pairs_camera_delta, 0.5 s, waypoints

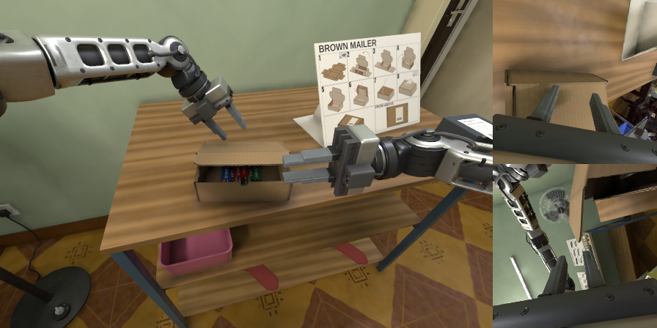R 73 9 350, -99 12 3, 11 77 62, 26. L -36 -88 540, 54 57 61, 84 -40 -37, 51. Base. Head 0 42. Camera 412, 0 -74 -67

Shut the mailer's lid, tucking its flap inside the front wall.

R: position x=+4 y=+3 z=+7 rotation rx=-12.2 ry=-2.3 rz=+6.2 | L: position x=+0 y=+0 z=+0 | base forward=+0 left=+0 turn_left=+0.0
